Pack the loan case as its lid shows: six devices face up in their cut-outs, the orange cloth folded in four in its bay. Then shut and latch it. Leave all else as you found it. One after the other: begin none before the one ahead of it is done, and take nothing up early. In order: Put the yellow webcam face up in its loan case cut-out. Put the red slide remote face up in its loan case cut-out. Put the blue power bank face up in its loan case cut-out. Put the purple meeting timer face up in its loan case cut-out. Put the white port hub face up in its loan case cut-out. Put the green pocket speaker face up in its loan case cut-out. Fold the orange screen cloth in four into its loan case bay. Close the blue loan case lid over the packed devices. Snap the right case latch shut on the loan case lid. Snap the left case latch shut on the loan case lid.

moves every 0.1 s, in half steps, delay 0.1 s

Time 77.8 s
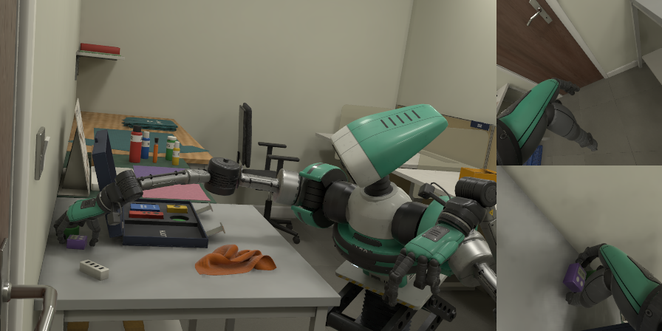C511 R403624598484591539402489486059t515510624i524584625m507584625r490540566l479539559e493582646 L590591488500600500586500551096t515512623i523394624m506394625r490460566l478461560e658611513

Rt500511500i500488500m500488500
Rt500499500i500500501m500499500
Rt501511498i499498499m500498498r500500499l500500499
Rt502524494i499492498m499493497r500500497l500500497
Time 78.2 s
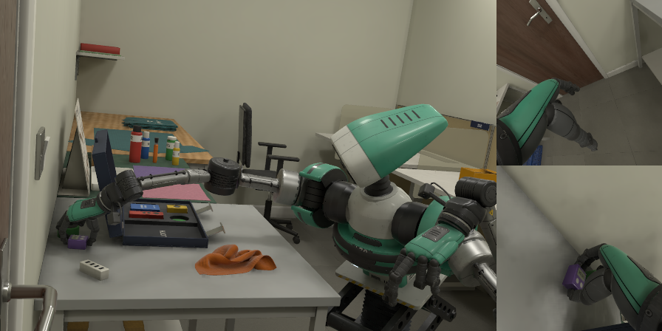C511 R403624598484591539402489486044t515516625i524575626m507575626r490540566l479539559e493582646 L590591488500600500586500551096t515512623i523394624m506394625r490460566l478461560e658611513

Rt503531491i499487497m499487496
Rt502528492i499486497r500500497l501500497
Rt502530491i499482496m500483495r500500497
Rl500500498
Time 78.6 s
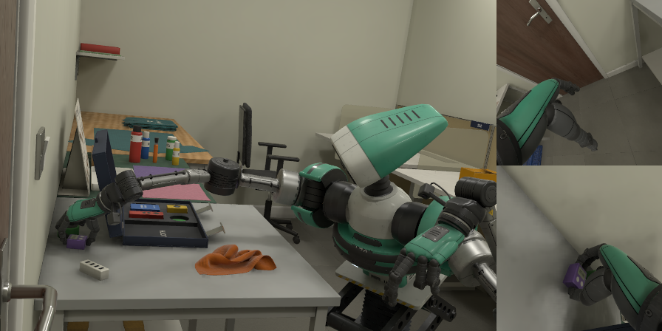C511 R403624598484591539402489486041t515520624i524576625m506576625r490540563l479539556e493582646 L590591488500600500586500551096t515512623i523394624m506394625r490460566l478461560e658611513

Rr500500497l500500498
Ri498484497l500500498
R500496498m499484496r500501497l500501498e502492498
R504480488e504486486
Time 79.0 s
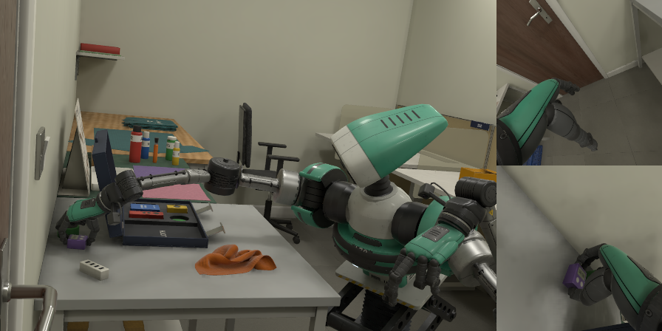C511 R403624598484591539402489486040t515519624i524574625m507575625r491540559l479539554e493582646 L590591488500600500586500551096t515512623i523394624m506394625r490460566l478461560e658611513

R510464473
R520456460t503531491r499501499l500501499
R532460458
R554466475
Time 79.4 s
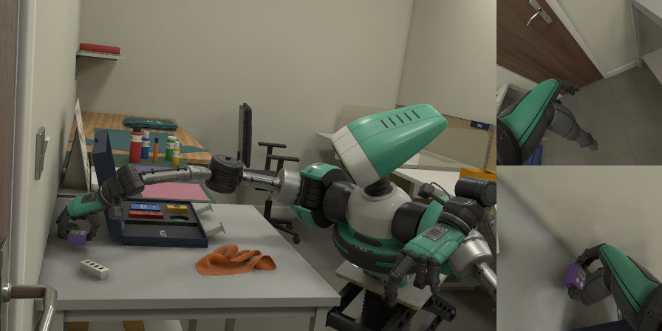C511 R405618594484591539402489486040t515519624i524574625m507575625r490541557l479540552e494579642 L590591488500600500586500551096t515512623i523394624m506394625r490460566l478461560e658611513

R579470497r500501499l500501499
R595472514e493478578
R600474518e496478568
R602476521e501482565
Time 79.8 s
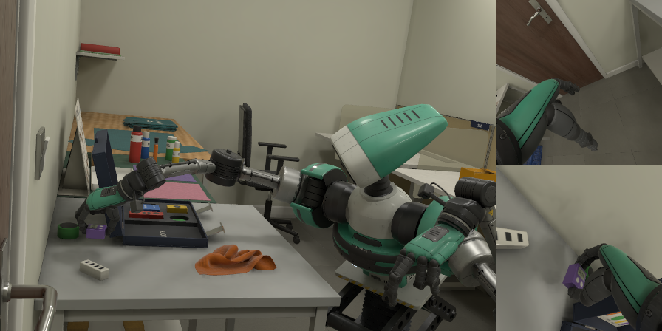C511 R420612591483591539402488486040t515519624i524574625m507575625r490542556l478542551e493575651 L590591488500600500586500551096t515512623i523394624m506394625r490460566l478461560e658611513

R602478519e502488555
R600480510502498498500e501488536
R599482498502494498500
R601484474500484498500
